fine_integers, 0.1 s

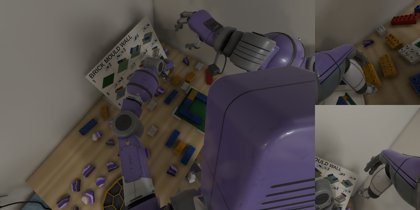R 540 -137 398, 56 10 -82, 80 15 57, 48, tips 15 15 124, 24 78 125, 6 78 125, -10 40 66. L 628 -137 42, 0 0 -100, -50 87 0, 57, tips 15 -11 124, 24 -83 125, 6 -83 125, -10 -40 62. Base. Camera 228 95 769, 33 -13 -94, -42 -91 -2
53952,-13743,39797,17092,20588,6490,4808,1513,1492,12429,2397,7804,12543,627,7796,12542,-988,4032,6609,62839,-13719,4175,8144,-30337,-19,5739,1518,-1058,12440,2363,-8303,12522,638,-8290,12521,-985,-4022,6222,0,0,0

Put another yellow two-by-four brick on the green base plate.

53936,-13725,39797,17091,20587,6486,4825,1529,1499,12431,2395,7735,12540,623,7802,12495,-988,4031,6618,61482,-12676,8175,8408,-30264,-19,4239,1802,-4900,11534,2258,-6318,12232,530,-6199,12024,-986,-4022,6077,-3,2,0
